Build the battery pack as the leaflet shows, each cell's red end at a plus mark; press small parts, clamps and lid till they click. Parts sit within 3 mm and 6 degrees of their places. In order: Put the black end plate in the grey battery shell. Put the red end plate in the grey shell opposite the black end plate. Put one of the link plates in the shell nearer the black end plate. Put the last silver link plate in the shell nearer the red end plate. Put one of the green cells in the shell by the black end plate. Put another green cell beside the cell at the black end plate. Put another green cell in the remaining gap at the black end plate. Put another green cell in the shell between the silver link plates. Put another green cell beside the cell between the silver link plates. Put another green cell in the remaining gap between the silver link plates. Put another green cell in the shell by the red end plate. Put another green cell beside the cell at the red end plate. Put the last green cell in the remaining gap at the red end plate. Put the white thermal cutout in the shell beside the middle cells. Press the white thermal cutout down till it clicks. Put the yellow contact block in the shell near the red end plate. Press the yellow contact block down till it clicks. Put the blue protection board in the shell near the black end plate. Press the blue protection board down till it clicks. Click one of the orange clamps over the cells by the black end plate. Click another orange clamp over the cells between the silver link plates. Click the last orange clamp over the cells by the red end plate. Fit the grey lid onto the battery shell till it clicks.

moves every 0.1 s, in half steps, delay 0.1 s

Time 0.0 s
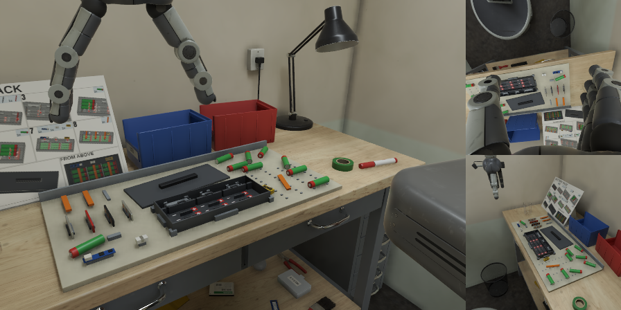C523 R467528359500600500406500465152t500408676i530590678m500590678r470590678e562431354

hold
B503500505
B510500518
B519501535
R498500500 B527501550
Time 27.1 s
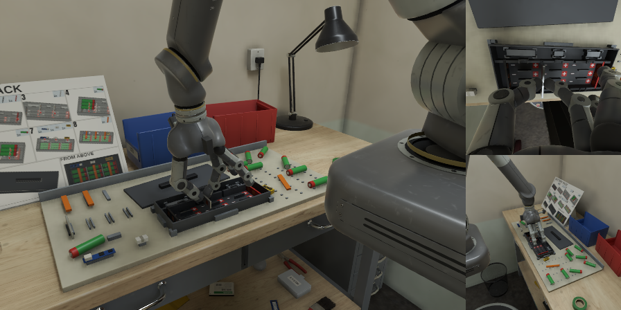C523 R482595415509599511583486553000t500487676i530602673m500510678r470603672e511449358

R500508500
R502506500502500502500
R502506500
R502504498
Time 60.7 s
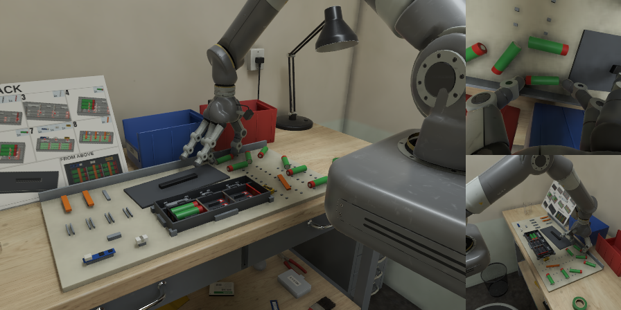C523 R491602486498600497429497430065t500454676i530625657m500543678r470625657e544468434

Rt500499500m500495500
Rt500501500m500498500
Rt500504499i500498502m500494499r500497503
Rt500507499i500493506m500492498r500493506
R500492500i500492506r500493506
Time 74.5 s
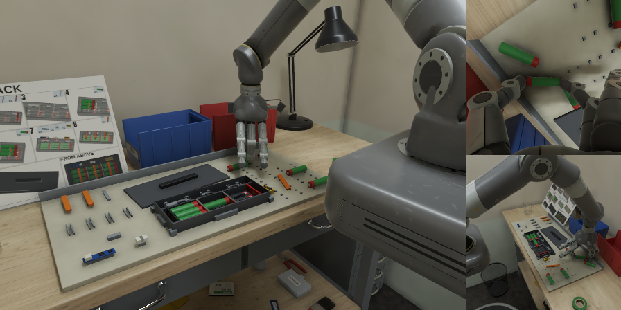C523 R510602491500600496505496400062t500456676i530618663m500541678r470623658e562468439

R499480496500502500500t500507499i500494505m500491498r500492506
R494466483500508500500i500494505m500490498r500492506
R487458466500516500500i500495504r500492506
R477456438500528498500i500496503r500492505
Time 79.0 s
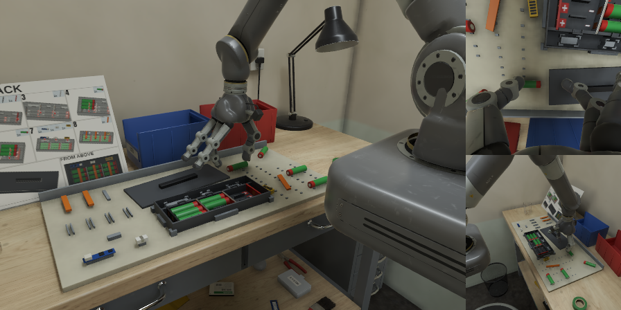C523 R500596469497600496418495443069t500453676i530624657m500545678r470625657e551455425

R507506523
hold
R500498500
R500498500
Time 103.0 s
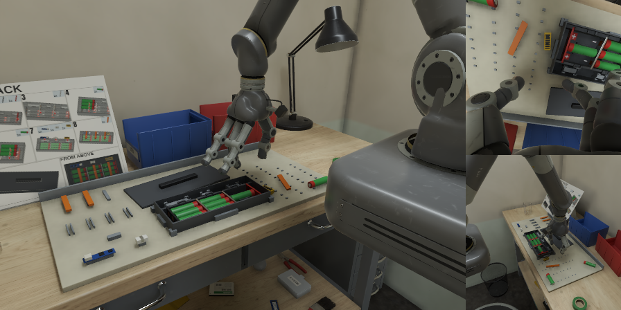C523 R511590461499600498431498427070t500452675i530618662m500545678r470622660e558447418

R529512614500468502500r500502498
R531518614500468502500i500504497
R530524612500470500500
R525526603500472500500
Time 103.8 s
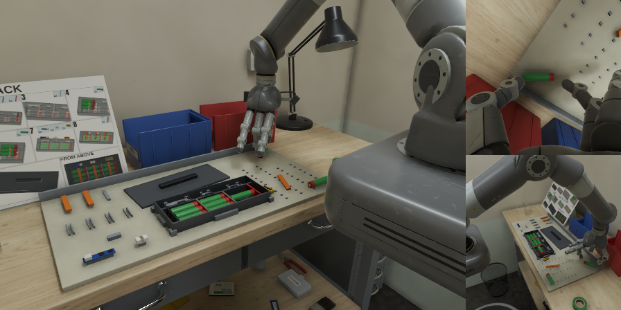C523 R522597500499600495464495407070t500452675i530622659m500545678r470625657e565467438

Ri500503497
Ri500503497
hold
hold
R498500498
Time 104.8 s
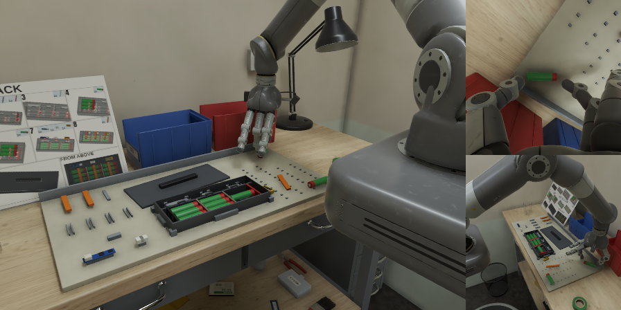C523 R522597501499600496464496407070t500452675i530619662m500545678r470625657e565467438

R500504500i500503497
R500508500500500502500i500503497
R500514500i500503497
R500518500i500503497
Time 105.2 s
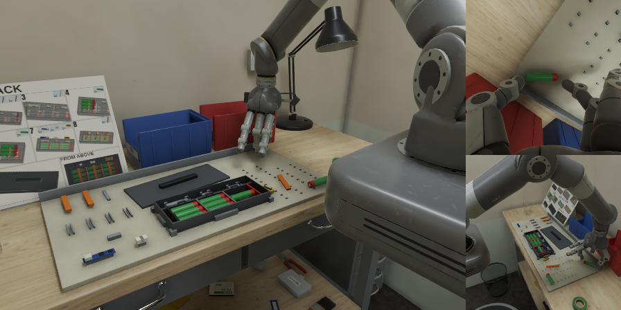C523 R522599501499600496464496407070t500452675i530617664m500545678r470625657e566468439

R500518500i500504496
R500514500
R500508500t500508500i500509492m500495500
Rt500510500
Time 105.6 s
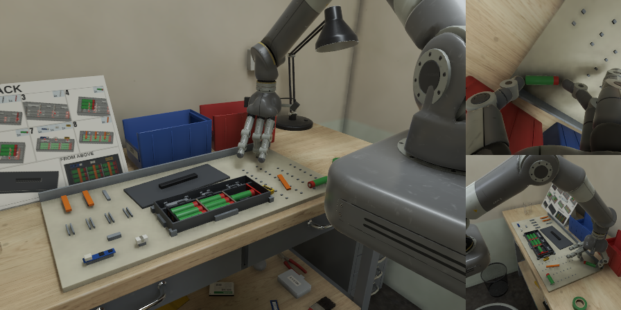C523 R521602501499600496464496407070t500452675i530615665m500545678r470625657e565470440

Rt500505500m500495500
Rt500500501m500499500
Rt500501500i500504496m500493499r500498502
Rt500505499i500499500m500489498r500493506
R500496500i500495504m500490499
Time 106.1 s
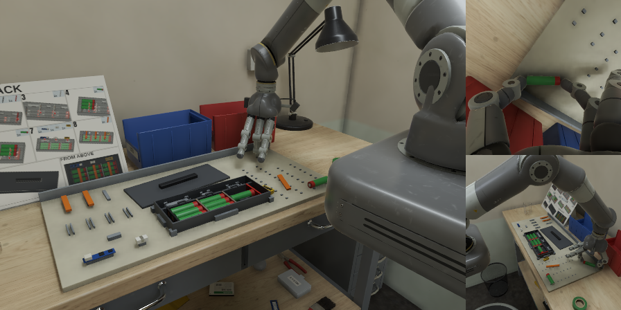C523 R521602501499600496464496407062t500457676i530619662m500542678r470624658e565470440

R500488500t500507499i500494505m500491499r500492506
R499474496500506500500i500495503m500491499r500492506
R498460488500518500500i500497502r500492506
R494454475498540500500i500497502r500492505
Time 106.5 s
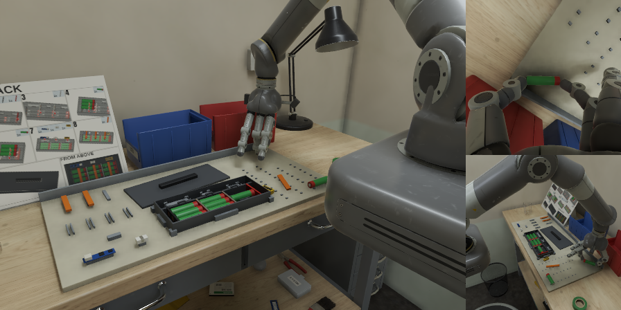C523 R521598500498600496461496408060t500457676i530610669m500541678r470614665e565468439

R488458458498566500500i500494504r500492505
R483468449500584500500i500495503r500492505
R482482445500590498500i500497502r500492505
R482494443498592500500i500498501r500492504
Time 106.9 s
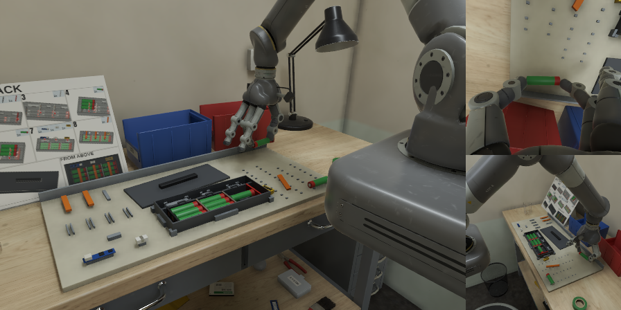C523 R518590491497600498420496441060t500458676i530605672m500541678r470605672e562458431

R482498443498592500500
R484498443498592500500
R482498443498592500500i500498501r500496502
R482500443498592498500
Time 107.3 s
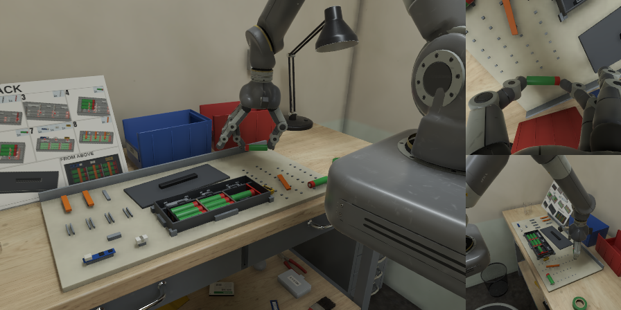C523 R514590477496600500402496517060t500458676i530603673m500541678r470597675e552449419

R482500443498590498500
R482500443500592500500i500498501
R482500443500592500500
R483500441500592498500
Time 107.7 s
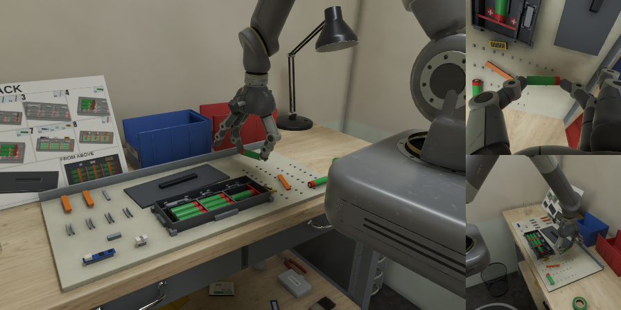C523 R510590464497600502437497578060t500458676i530601674m500541678r470595677e543444408

R482500443498592498500
R482500443498592500500i500498501
R482500443500592500500e456492443
R482504443500592498500
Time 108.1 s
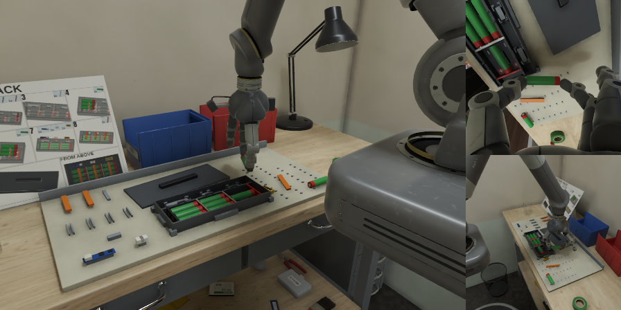C523 R506590451500600503504498600060t500458676i530600674m500541678r470595677e534442396

R480508442500592498500
R482514445500590500500
R484516447500588500500
R486516455498572500500
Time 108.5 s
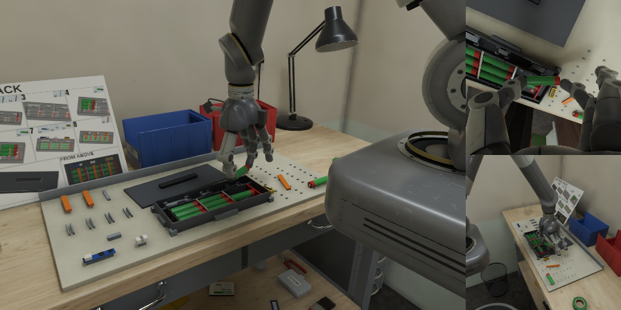C523 R503593439502600502567497574060t500458676i530599675m500541678r470595677e525443385

R490510470498548500500
R496506483500528500500
hold
hold
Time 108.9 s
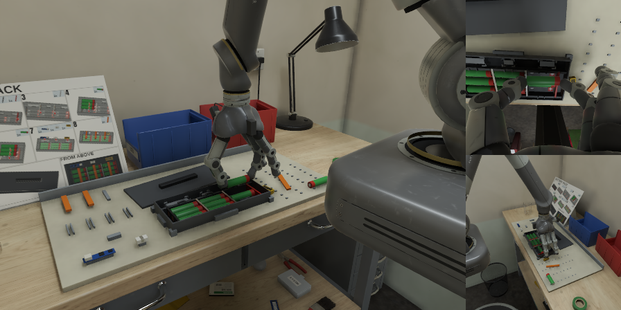C523 R501594435502600501584497555060t500458676i530599675m500541678r470594677e522444382

R500500502500500500500
hold
hold
R499504496500500498500
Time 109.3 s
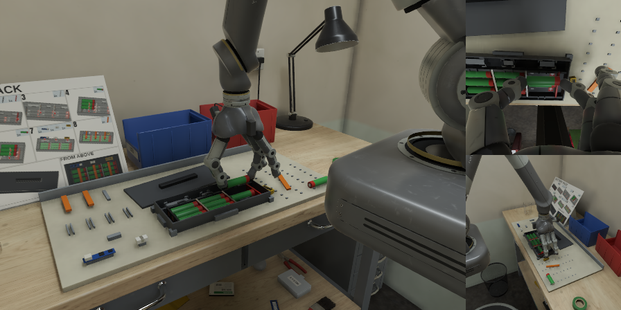C523 R501594435502600501584497554060t500458676i530599675m500541678r470595677e522444382

R499510494503502496500
R499512496
R500512500t500505499i500499500m500493499
R500510502t500502500m500498500
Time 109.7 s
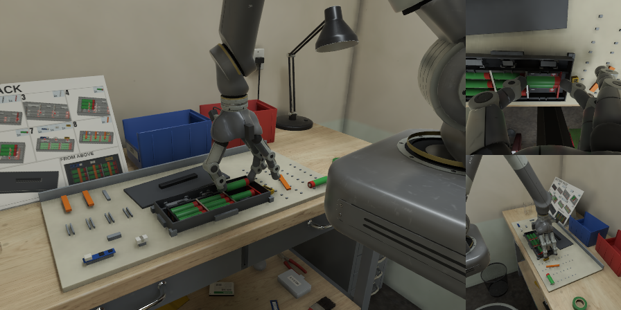C523 R501597434504600502584495554060t500458676i530599675m500541678r470594677e519445382

R500506500t500499500i500501500m500501500
Rt500498500i500501500m500502500
Rt500497500
Rt500498500
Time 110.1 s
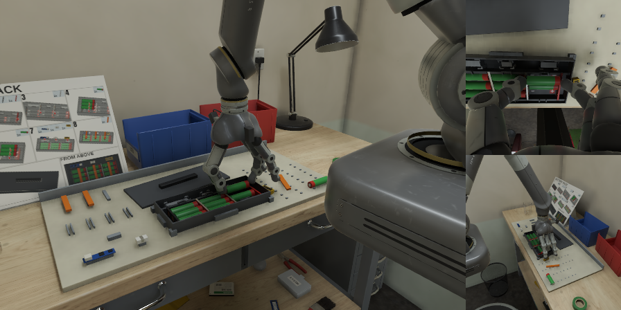C523 R501597434504600502584495554064t500456676i530600675m500543678r470595677e519446382

Rt500498500i500511493r500514493
Ri500518488r500519490
Ri500518488r500518489
Ri500514490r500512491
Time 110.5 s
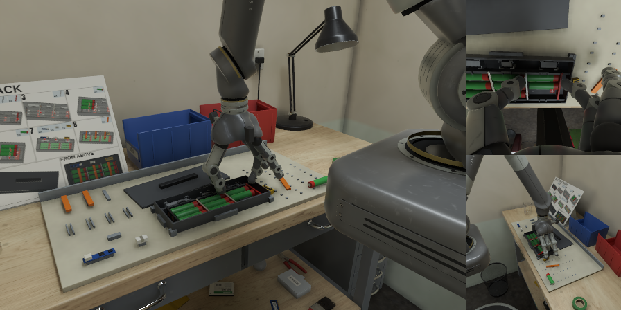C523 R501597434504600502584495554066t500455676i530612667m500544678r470609669e519446382

R500496500i500509493r500509493
R502488500500498500500t500498500i500505495m500502500r500510491
R508480503500486500500r500508493
R517476507500470500500t500498500i500502498
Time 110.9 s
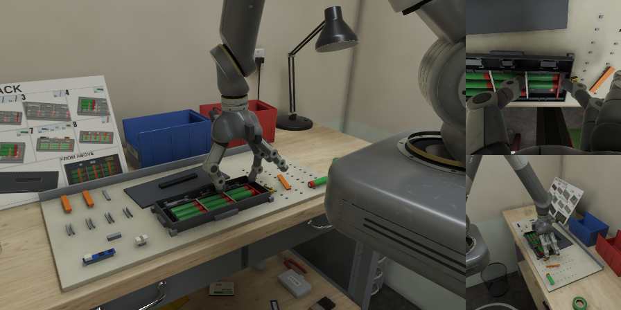C523 R501596434504600502583495555067t500454676i530622659m500544678r470620660e520445381

R533474511498446500500
R549478513498422500500
R554486516500410500500
R556494515500408500500
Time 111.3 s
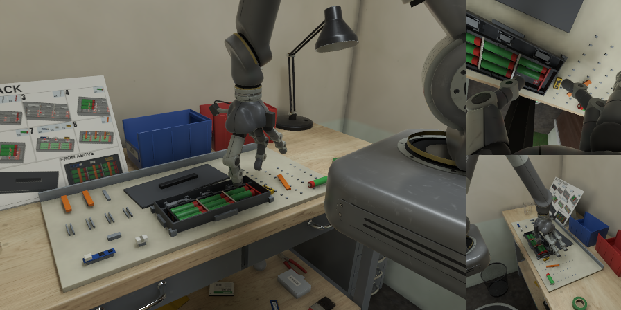C523 R509591437502600504548496588069t500453676i530624657m500545678r470624657e529440384

R556498517498406500500
R556498519498406500500
R556500517498406500500
R554500516500408500500
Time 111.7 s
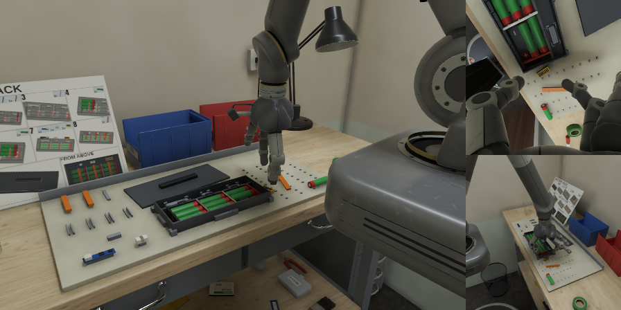C523 R523590441499600503468496595069t500453676i530624657m500545678r470624657e546436393

R554500516500410500500
R554500516498412498500
R554500516498410498500
R554502516500410500500
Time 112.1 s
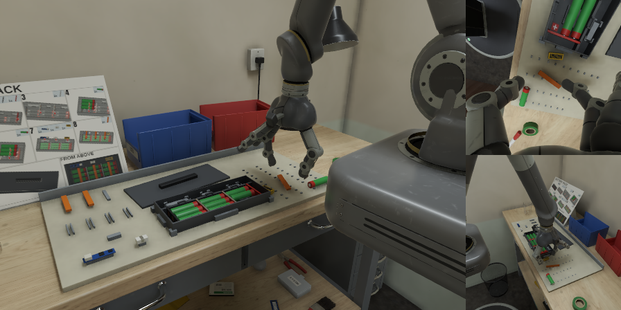C523 R535590444498600502414497552069t500453676i530624657m500545678r470624657e558435399

R556508517500408500500
R556516517498406500500
R554522518498408500500
R552526518500412500500
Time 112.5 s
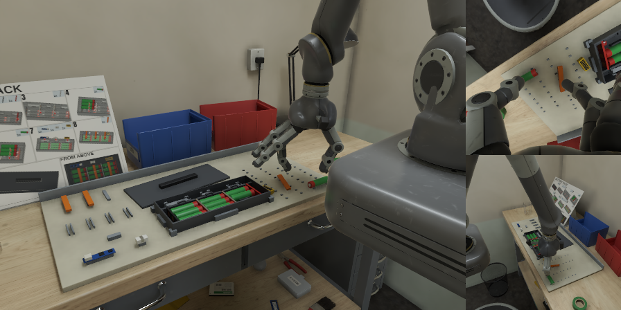C523 R547593448497600499402497482069t500453676i530624657m500545678r470624657e570437406

R540522514500430500500
R527514508500454498500
R514506504500476498500
R502502500
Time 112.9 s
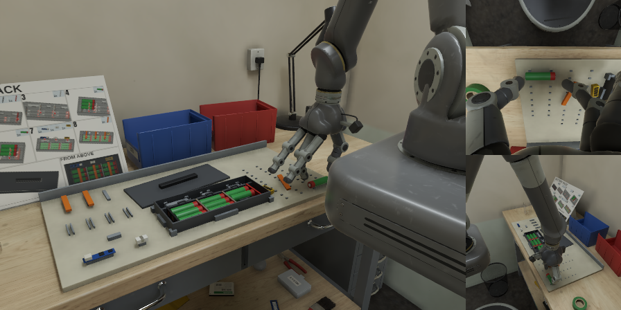C523 R554597450498600497416497446069t500453676i530624657m500545678r470624657e576440411

hold
hold
R502504500
R504512503500500502500
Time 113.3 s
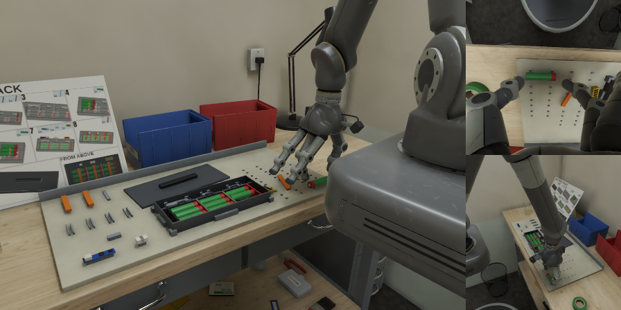C523 R554597450498600498416497446069t500453676i530624657m500545678r470624657e576440411

R502518502
R502518500
R500514500
R500510500t500504500m500496500
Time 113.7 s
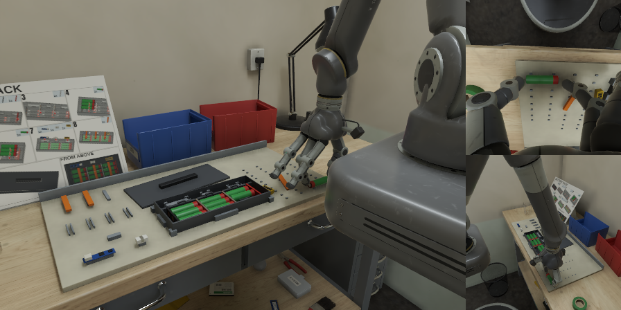C523 R554601450497600497416496446069t500453676i530624657m500545678r470624657e576442414

R500506500t500505500m500495500
Rt500505500m500495500
Rt500499500m500495500
Rt500501500m500498500
Rt500504499i500497503m500493499r500498502
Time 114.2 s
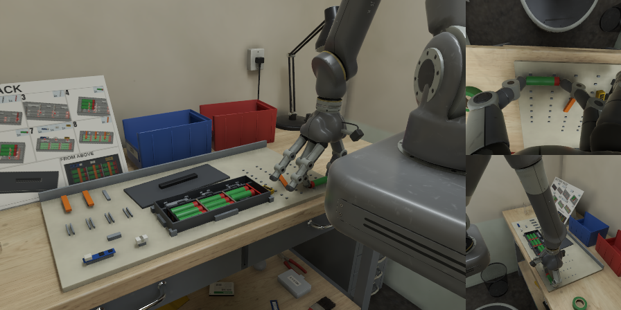C523 R554602450497600497416496446063t500456676i530624657m500542678r470624657e576443415

Rt500508499i500493506m500491498r500494505
R500492500t500507499i500493506r500493506
R500482500500502500500t500507499i500492506m500491498r500492506
R495468495500514500500t500507499i500492506r500492506
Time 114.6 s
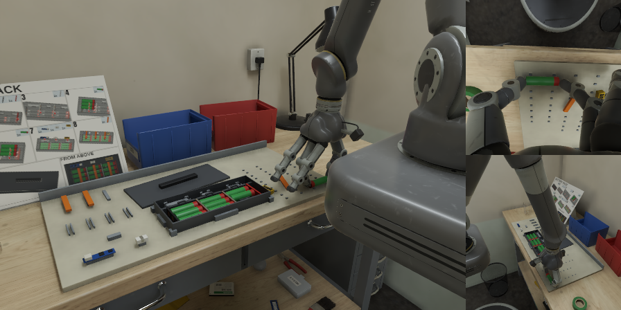C523 R554601450497600497416496446060t500456676i530618663m500540678r470619662e576442414

R483458489500530500500i500492506r500492506
R470458483500554500500i500492505r500492505
R459464478500576500500i500492505r500492505
R453476477500588500500i500493504r500492505
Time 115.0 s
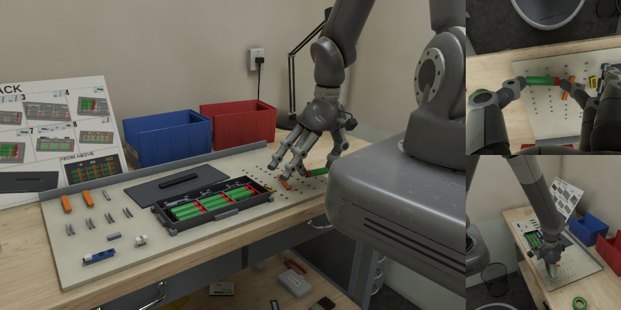C523 R549592448497600499403496475060t500456676i530608669m500540678r470609668e571436404

R453490475500590500500i500492504r500492505
R453498475500590502500i500493504r500492504
R451500474498590502500i500494503r500492504
R453498475498590500500i500495502r500494503
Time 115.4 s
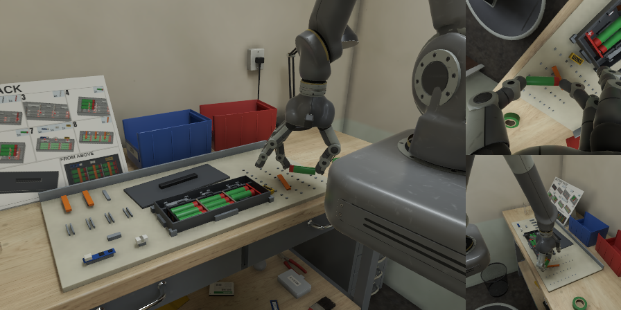C523 R540590443496600501407496535060t500456676i530601674m500540678r470601673e563434399

R451498474500590500500
R451500474500590500500i500497501r500498501
R453500475500590500500
R453500475500590500500
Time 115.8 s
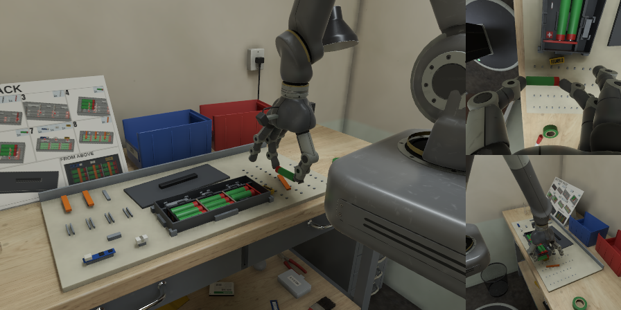C523 R528590437499600503459497591060t500456676i530595676m500540678r470595676e549434392

R451500474500590500500
R451504474500590500500
R451510474500594502500
R451512474500594502500
